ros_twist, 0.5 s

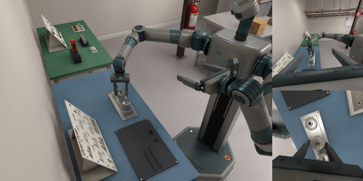R 552 -492 109, 0 0 -100, 74 -68 0, 66. L 547 37 577, -24 -92 -31, -97 22 9, 128. Base. Camera 1185 405 1076, -50 -57 -65, -75 66 -1

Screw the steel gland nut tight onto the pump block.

right_twist: {linear: {x: 0.000, y: 0.001, z: -0.001}, angular: {x: 0.00, y: -0.01, z: -0.18}}
right_gripper: {position: 0.046}
left_twist: {linear: {x: 0.000, y: 0.000, z: 0.000}, angular: {x: 0.00, y: 0.00, z: 0.00}}
left_gripper: {position: 0.128}
cmd_vel: {linear: {x: 0.000, y: 0.000}, angular: {z: 0.000}}
